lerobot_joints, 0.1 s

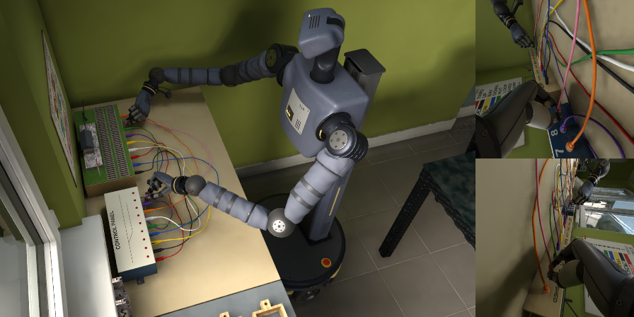R joints 21 42 1 65 99 -62 -136, 626 -451 45, 82 -2 -57, 7 100 7, 0, tips 14 36 124, 16 57 126, 7 45 63, -10 43 56, -22 41 51. L joints 42 13 -54 81 37 -36 -64, 653 -52 47, 82 -5 -58, 7 100 2, 0, tips 14 -36 125, 16 -57 127, 7 -45 63, -10 -43 56, -22 -41 51. Torso joints 683. Base. Camera 798 962 1413, -29 -59 -76, -92 38 5
{"right_j1.pos": 20.8, "right_j2.pos": 42.4, "right_j3.pos": 1.4, "right_j4.pos": 65.4, "right_j5.pos": 98.5, "right_j6.pos": -61.9, "right_j7.pos": -136.4, "right_grip.pos": 0, "right_thumb_x.pos": 14.4, "right_thumb_y.pos": 36.0, "right_thumb_z.pos": 124.4, "right_index_x.pos": 15.9, "right_index_y.pos": 57.4, "right_index_z.pos": 125.9, "right_middle_x.pos": 6.7, "right_middle_y.pos": 44.8, "right_middle_z.pos": 63.1, "right_ring_x.pos": -9.7, "right_ring_y.pos": 43.0, "right_ring_z.pos": 56.4, "right_little_x.pos": -21.6, "right_little_y.pos": 41.5, "right_little_z.pos": 51.2, "left_j1.pos": 41.7, "left_j2.pos": 13.1, "left_j3.pos": -54.1, "left_j4.pos": 80.5, "left_j5.pos": 37.1, "left_j6.pos": -35.6, "left_j7.pos": -64.5, "left_grip.pos": 0, "left_thumb_x.pos": 13.9, "left_thumb_y.pos": -35.8, "left_thumb_z.pos": 124.5, "left_index_x.pos": 16.3, "left_index_y.pos": -56.9, "left_index_z.pos": 126.8, "left_middle_x.pos": 6.5, "left_middle_y.pos": -45.0, "left_middle_z.pos": 62.9, "left_ring_x.pos": -10.4, "left_ring_y.pos": -42.8, "left_ring_z.pos": 56.3, "left_little_x.pos": -22.1, "left_little_y.pos": -41.2, "left_little_z.pos": 51.1, "t1.pos": 682.8, "forward.pos": 0.0, "left.pos": 0.0, "turn_left.pos": 0.0}

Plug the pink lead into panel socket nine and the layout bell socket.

{"right_j1.pos": 21.7, "right_j2.pos": 42.2, "right_j3.pos": 1.0, "right_j4.pos": 64.6, "right_j5.pos": 98.2, "right_j6.pos": -62.0, "right_j7.pos": -136.5, "right_grip.pos": 0, "right_thumb_x.pos": 15.9, "right_thumb_y.pos": 48.3, "right_thumb_z.pos": 120.7, "right_index_x.pos": 17.9, "right_index_y.pos": 44.8, "right_index_z.pos": 121.8, "right_middle_x.pos": 6.6, "right_middle_y.pos": 44.7, "right_middle_z.pos": 63.5, "right_ring_x.pos": -9.8, "right_ring_y.pos": 43.2, "right_ring_z.pos": 56.3, "right_little_x.pos": -21.3, "right_little_y.pos": 40.9, "right_little_z.pos": 52.0, "left_j1.pos": 42.3, "left_j2.pos": 12.8, "left_j3.pos": -54.3, "left_j4.pos": 79.5, "left_j5.pos": 37.8, "left_j6.pos": -35.3, "left_j7.pos": -65.0, "left_grip.pos": 0, "left_thumb_x.pos": 15.8, "left_thumb_y.pos": -49.3, "left_thumb_z.pos": 119.9, "left_index_x.pos": 18.4, "left_index_y.pos": -42.8, "left_index_z.pos": 121.9, "left_middle_x.pos": 6.5, "left_middle_y.pos": -44.9, "left_middle_z.pos": 63.3, "left_ring_x.pos": -10.6, "left_ring_y.pos": -43.0, "left_ring_z.pos": 57.0, "left_little_x.pos": -21.7, "left_little_y.pos": -41.3, "left_little_z.pos": 51.1, "t1.pos": 682.7, "forward.pos": 0.1, "left.pos": 0.0, "turn_left.pos": 0.0}
